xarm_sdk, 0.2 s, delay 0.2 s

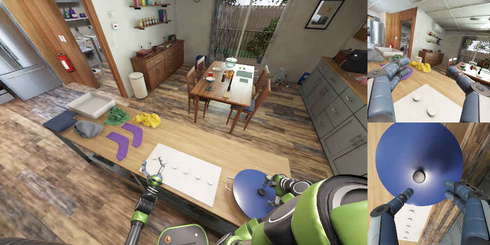R 242 -457 1139, -2 0 -100, -99 16 2, 62, tips 0 -40 146, 12 38 147, -12 39 147. L 498 145 1113, 98 15 17, 13 -99 11, 76, tips 0 47 145, 12 -46 147, -12 -47 147. Base. Camera 111 -10 1834, 70 -8 -71, -11 -99 0
right.set_servo_cartesian([241.8, -457.5, 1138.5, 178.9, -0.1, -99.1])
right.set_gripper_position(415)
right.move_thumb(0.0, -40.0, 145.7)
right.move_index(11.5, 38.4, 146.9)
right.move_middle(-11.5, 38.8, 146.6)
left.set_servo_cartesian([497.9, 144.6, 1113.1, 33.9, -78.5, 154.1])
left.set_gripper_position(515)
left.move_thumb(0.0, 47.2, 145.3)
left.move_index(11.5, -45.9, 147.2)
left.move_middle(-11.5, -46.8, 146.9)
base.move(0.0, 0.0, 0.0)

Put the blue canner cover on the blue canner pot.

finish()
